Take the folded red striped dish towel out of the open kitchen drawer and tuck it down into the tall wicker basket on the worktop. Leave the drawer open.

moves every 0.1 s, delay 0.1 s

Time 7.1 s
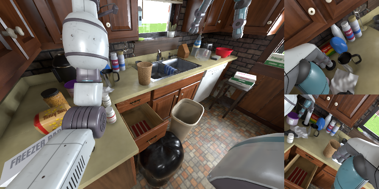C538 R559507347500600499449501586119t521486652i530630654m506630655e661515288 L442537397499600500552500414119t521513652i530370654m506370654e451572305

hold
R499509501499501500500
R497522504498503501500
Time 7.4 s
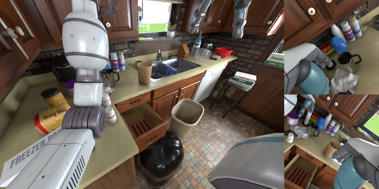C538 R559507347500600499449501586119t521486652i530630654m506630655e661515288 L442537397499600500552500414119t521513652i530370654m506370654e451572305

R495538507496506501500
R495549509495508501500
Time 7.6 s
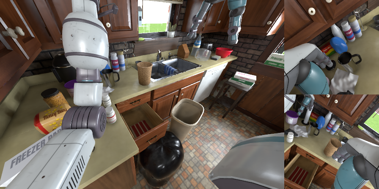C538 R558513348499600497451502587119t521486652i530630654m506630655e662517289 L442537397500600500552500414119t521513652i530370654m506370654e451572305

R493555510495509501500
R491556510495510501500
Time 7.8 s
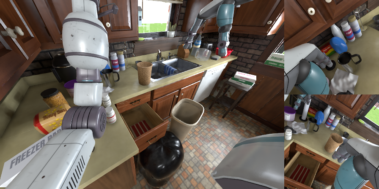C538 R557524349498600493457506590119t521486652i530630654m506630655e663518286 L442537397499600500552500414119t521513652i530370654m506370654e451572304

R488555512496512501500
R485554515497514501500
